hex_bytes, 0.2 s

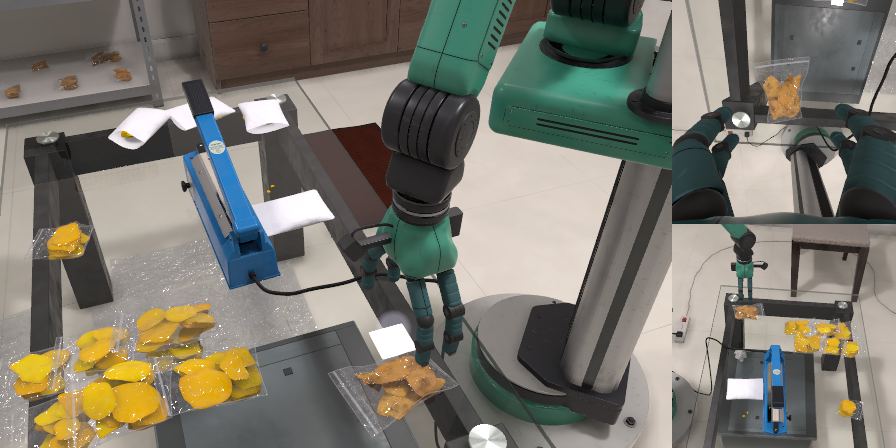R 80 550 526, -3 100 -1, -42 0 91, 115, tips 18 -66 147, 18 65 147, -18 65 147, -18 -65 147. Camera 692, -1 62 78, 100 1 0

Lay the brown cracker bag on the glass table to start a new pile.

done
